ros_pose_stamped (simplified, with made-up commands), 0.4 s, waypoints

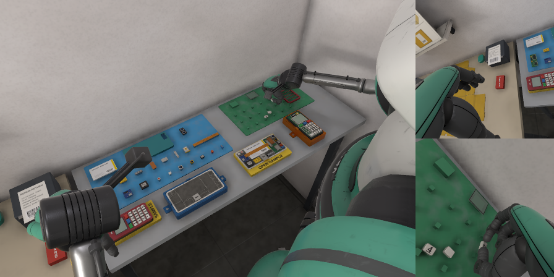R 415 -526 26, -9 -20 -98, 92 -39 0, 3, tips 18 33 107, 18 58 108, 7 44 64, -10 41 57, -21 40 52. L 415 273 340, 0 0 -100, -100 0 0, 96, tips 15 12 123, 21 -106 124, 4 -106 125, -12 -107 122, -28 -104 102. Base. Camera 116 328 812, 39 -53 -75, -83 -56 -3
right_pose: {position: {x: 0.4145, y: -0.5261, z: 0.0263}, orientation: {x: 0.828, y: 0.550, z: -0.092, w: 0.061}}
right_gripper: {position: 0.0027}
right_thumb: {thumb_x: 0.0176, thumb_y: 0.0333, thumb_z: 0.1067}
right_index: {index_x: 0.0183, index_y: 0.0579, index_z: 0.1080}
right_middle: {middle_x: 0.0068, middle_y: 0.0440, middle_z: 0.0642}
right_ring: {ring_x: -0.0101, ring_y: 0.0410, ring_z: 0.0570}
right_little: {little_x: -0.0213, little_y: 0.0400, little_z: 0.0522}
left_pose: {position: {x: 0.4151, y: 0.2733, z: 0.3404}, orientation: {x: 0.707, y: -0.707, z: 0.000, w: 0.000}}
left_gripper: {position: 0.0960}
left_thumb: {thumb_x: 0.0151, thumb_y: 0.0120, thumb_z: 0.1231}
left_index: {index_x: 0.0211, index_y: -0.1057, index_z: 0.1242}
left_middle: {middle_x: 0.0040, middle_y: -0.1062, middle_z: 0.1253}
left_ring: {ring_x: -0.0125, ring_y: -0.1069, ring_z: 0.1215}
left_little: {little_x: -0.0281, little_y: -0.1044, little_z: 0.1022}
base: {forward: 0.0000, left: 0.0000, turn_left: 0.000}

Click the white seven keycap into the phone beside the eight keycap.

right_pose: {position: {x: 0.3429, y: -0.4920, z: 0.0454}, orientation: {x: 0.960, y: 0.256, z: -0.108, w: 0.026}}
right_gripper: {position: 0.0000}
right_thumb: {thumb_x: 0.0185, thumb_y: 0.0382, thumb_z: 0.1035}
right_index: {index_x: 0.0193, index_y: 0.0523, index_z: 0.1051}
right_middle: {middle_x: 0.0068, middle_y: 0.0451, middle_z: 0.0625}
right_ring: {ring_x: -0.0099, ring_y: 0.0435, ring_z: 0.0555}
right_little: {little_x: -0.0212, little_y: 0.0410, little_z: 0.0514}
left_pose: {position: {x: 0.4149, y: 0.2737, z: 0.3404}, orientation: {x: 0.707, y: -0.707, z: 0.000, w: 0.000}}
